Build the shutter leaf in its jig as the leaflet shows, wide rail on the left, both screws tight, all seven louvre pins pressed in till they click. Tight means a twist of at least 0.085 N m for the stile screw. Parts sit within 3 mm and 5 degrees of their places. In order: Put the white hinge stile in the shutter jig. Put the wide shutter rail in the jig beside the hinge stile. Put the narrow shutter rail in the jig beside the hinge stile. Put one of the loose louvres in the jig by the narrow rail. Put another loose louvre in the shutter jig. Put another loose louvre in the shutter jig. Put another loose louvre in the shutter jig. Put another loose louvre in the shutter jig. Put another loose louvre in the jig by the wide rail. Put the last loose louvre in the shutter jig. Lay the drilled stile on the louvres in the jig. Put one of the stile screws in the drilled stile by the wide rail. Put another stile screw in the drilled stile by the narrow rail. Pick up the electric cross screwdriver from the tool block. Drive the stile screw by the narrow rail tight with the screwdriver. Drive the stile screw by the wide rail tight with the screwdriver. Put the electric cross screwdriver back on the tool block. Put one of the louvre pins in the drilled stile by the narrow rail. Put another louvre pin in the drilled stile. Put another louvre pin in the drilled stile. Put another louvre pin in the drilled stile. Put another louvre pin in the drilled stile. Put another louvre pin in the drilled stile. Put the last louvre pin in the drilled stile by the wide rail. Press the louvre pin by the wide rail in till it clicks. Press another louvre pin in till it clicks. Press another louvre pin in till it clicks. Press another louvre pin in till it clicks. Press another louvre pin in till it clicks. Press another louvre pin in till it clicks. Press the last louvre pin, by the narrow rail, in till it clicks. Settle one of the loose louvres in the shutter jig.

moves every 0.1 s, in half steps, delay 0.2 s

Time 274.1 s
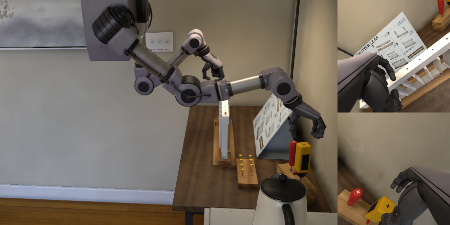C523 R618653553501600500599499511058t515510624i524583625m505583625r486584621l464583609e516613567 L550641682488599507401488512009t515471608i522437609m505457574r489460566l473463560e470641679

R502544502
R502536500
R500526498
R500518500
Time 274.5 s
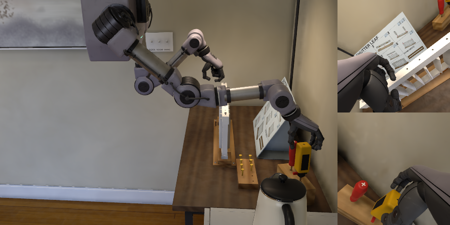C523 R618665553500600500599500511058t515510624i524583625m505583625r486584621l464583609e516614566 L550641682488599507401488512009t515471608i522437609m505457574r489460566l473463559e470641679

R500512500
hold
R500500500
hold
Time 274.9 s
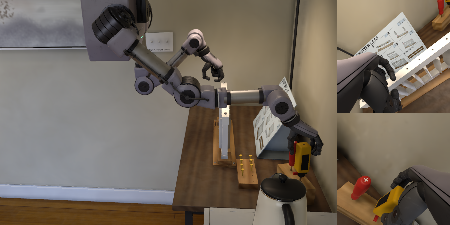C523 R618669553501600500599499511058t515510624i524583625m505583625r486584621l464583609e516614566 L550641682488599507401488512009t515471608i522437609m505457574r489460566l473463560e470641679

Rt500503500i500498500m500498500r500498500l501497500
Rt500506500i500495500m500495500r500495500l501493500
Rm500495500
Rt500505500i500495500m500495500r500495500l501494500
Rt500504500i500495500m500495500r500495500l501494500
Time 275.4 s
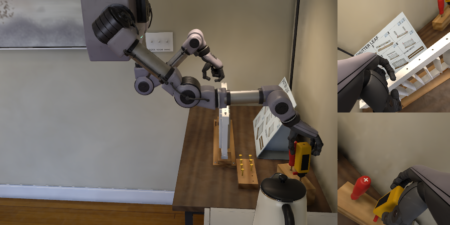C523 R618669553501600500599499511051t515514624i524580625m505580625r486581621l465578609e516614566 L550641682488599507401488512009t515471608i522437609m505457574r489460566l473463560e470641679

Ri500495500m500495500r500495500l501494500
Rt500503500i500495500m500495500r500496500l501494500
Rt500503500i500495500m500495500r500496500l501495500
Rt500499500i500499500m500499500r500495500l500498500
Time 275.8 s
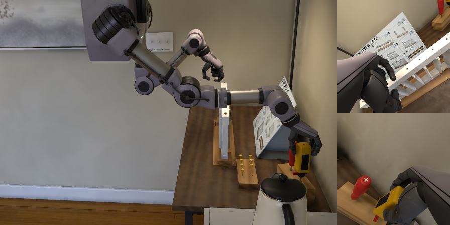C523 R618669553501600500599499511041t515518624i523575625m505575626r487575621l467571609e516614566 L550641682488599507401488512009t515471608i522437609m505457574r489460566l473463560e470641679

Rt501519496i499492498m500496498r500495500
Rt503538488i499482495m500491497
Rt505550478i498475492m500487495r500494499
R500498500t505547479r501493498
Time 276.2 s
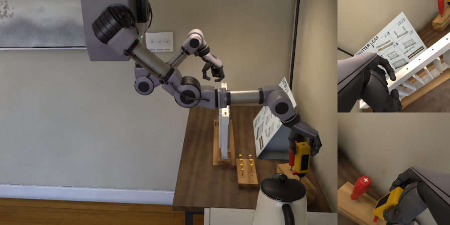C523 R618669553501600500599499511037t515520624i523572625m505572625r487572622l467568609e516614566 L550641682488599507401488512009t515471608i522437609m505457574r489460566l473463560e470641679

R500488500t506548478i498472491m500484495r501492498l500498500
R500478500
R502464500t506548477
R502458500
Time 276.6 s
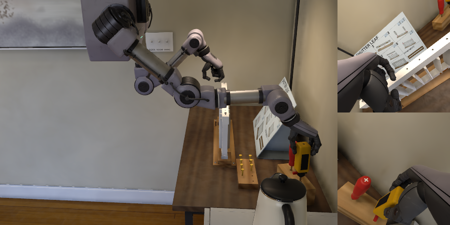C523 R618668553501600500599499511035t515522624i523572625m505572625r487572622l468568609e516614566 L550641682488599507401488512009t515471608i522437609m505457574r489460566l473463560e470641679

R502448500
R502444500
R502442500
R500446500
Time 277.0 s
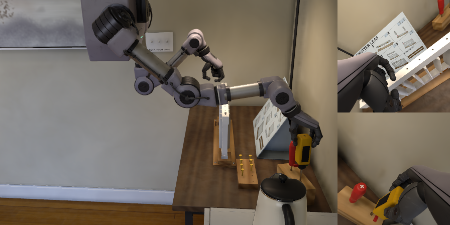C523 R618659553501600500599499511035t515522624i523572625m505572625r487572622l468567609e516614566 L550641682488599507401488512009t515471608i522437609m505457574r489460566l473463560e470641679

R500454500
R500462500
R502478500
hold
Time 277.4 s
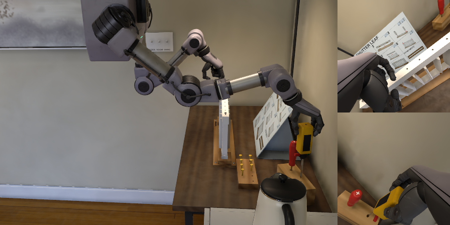C523 R618649553501600500599499511035t515522624i523572625m505572625r487572622l468567609e517613567 L550641682488599507401488512009t515471608i522437609m505457574r489460566l473463560e470641679

hold
hold
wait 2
R499472494
R497444490500500502500
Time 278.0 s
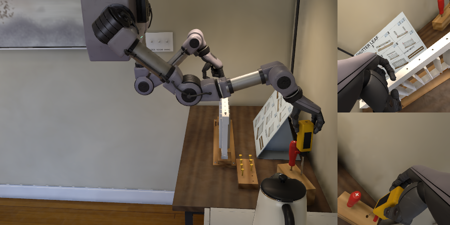C523 R618647553501600500599499511035t515522624i523572625m505572625r487572622l468567609e517613567 L550641682488599507401488512009t515471608i522437609m505457574r489460566l473463560e470641679

R499418486500500504500
R499408488
R495394486498498502500
R493390487498498502500
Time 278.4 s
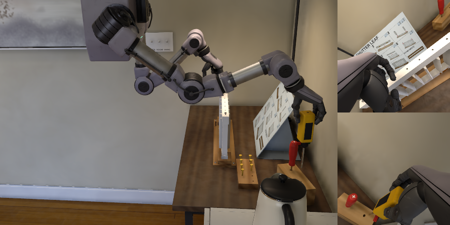C523 R617635551499600500599501511035t515522624i523572625m505572625r487572622l468567609e519610566 L550641682488599507401488512009t515471608i522437609m505457574r489460566l473463560e470641679

R492390485
R495402486
R493416489
R495432492500498498500
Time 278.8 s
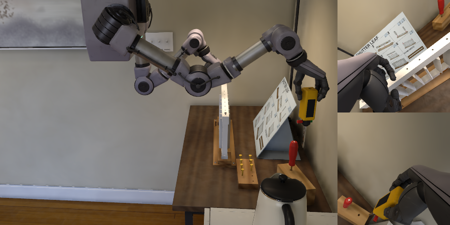C523 R616612548498600499599502512035t515522624i523572625m505572625r487572622l468567609e525603563 L550641682488599507401488512009t515471608i522437609m505457574r489460566l473463560e470641679

R498462496
R500486498500500500500
hold
R500498500
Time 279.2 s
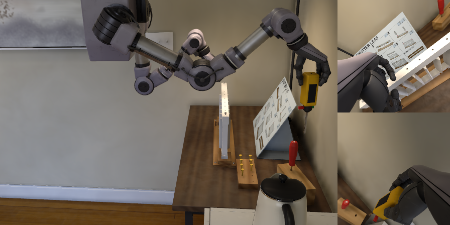C523 R615601547499600499599501513035t515522624i523572625m505572625r487572622l468567609e528597562 L550641682488599507401488512009t515471608i522437609m505457574r489460566l473463560e470641679

hold
B494502503
B484505509
B473509517
B462513523
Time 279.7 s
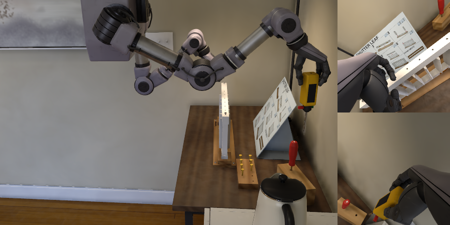C523 R615601547499600499599501513035t515522624i523572625m505572625r487572622l468567609e528597562 L550641682488599506401488511009t515471608i522437609m505457574r489460566l473463560e470641679

B453516528
B445518533
B439519536
B437519537
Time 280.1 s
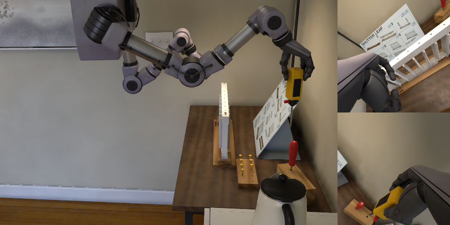C523 R605601564499600499598501519035t515522624i523572625m505572625r487572622l468567609e517597573 L532641695488599506401488505009t515471608i522437609m505457574r489460566l473463560e452641687

B436520538
B439519537
B442518535
B446517532
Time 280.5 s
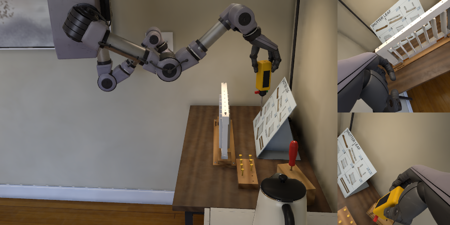C523 R584601593499600499595501530035t515522624i523572625m505572625r487572622l468567609e496597592 L497641714487599504401487494009t515471608i522437609m505457574r489460566l473463560e419641698

B453515527
B463512522
Rt507548477 B473509517
B485505510
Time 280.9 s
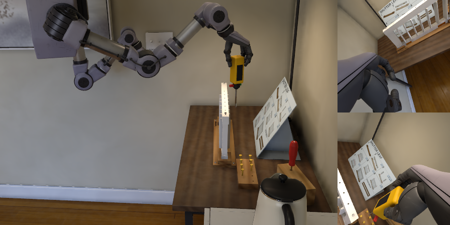C523 R564602615499600499592501539035t515522624i523572625m505572625r487572622l468567609e477597606 L465642728487599503402488485009t515471608i522437609m505457574r489460566l473463559e389641704

hold
hold
hold
hold
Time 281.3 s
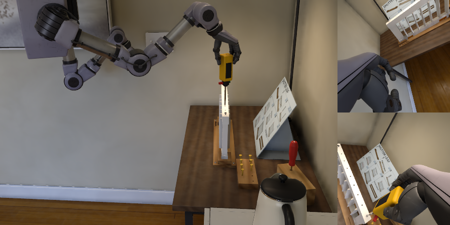C523 R556602623499600499591501542035t516522624i523572625m505572625r487572622l468567609e470597611 L454642732487599503403488482009t515471608i522437609m505457574r489460566l473463560e379641705

hold
hold
R500512500
R500526502
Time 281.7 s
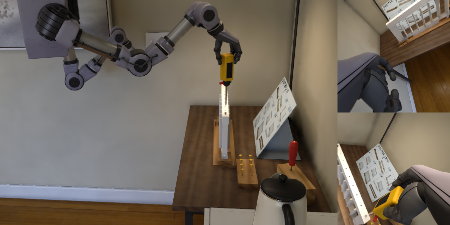C523 R557601622499600499591501542035t516522624i523572625m505572625r487572622l468567609e470597610 L455641732487599503402488482009t515471608i522437609m505457574r489460566l473463560e380641705

R498528502
R500518502
R500510502
R500506500
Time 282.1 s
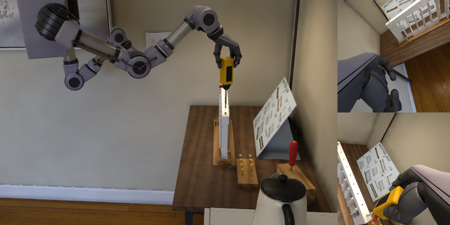C523 R557606623499600499591501542035t516522624i523572625m505572625r487572622l468567609e469600610 L455641732487599503402488482009t515471608i522437609m505457574r489460566l473463560e380641705

hold
hold
hold
hold
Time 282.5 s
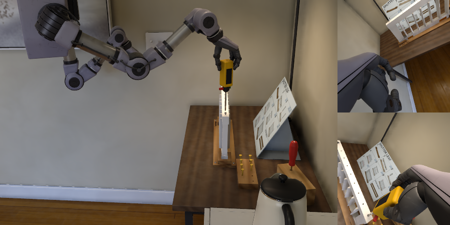C523 R557608623499600499591501542035t516522624i523572625m505572625r487572622l468567609e468601610 L455641732487599503402488482009t515471608i522437609m505457574r489460566l473463560e380641705

hold
R502496500
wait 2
Rr500491497
hold
R502500500
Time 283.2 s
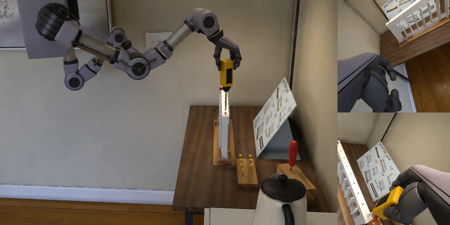C523 R557607623499600499591501542035t516522624i523572625m505572625r487572622l468567609e468600610 L455641732487599503402488482009t515471608i522437609m505457574r489460566l473463560e380641705

R502504500
R502508500
R502510500
R500510500
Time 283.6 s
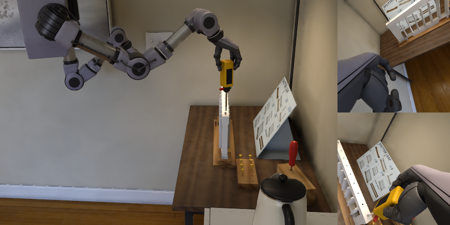C523 R557608623499600499591501542035t516522624i523572625m505572625r487571621l468567609e468601610 L455641732487599503402488482009t515471608i522437609m505457574r489460566l473463560e380641705

R500508500
R500510500
R498512500498500502500t504548477m500485495r500493498
hold
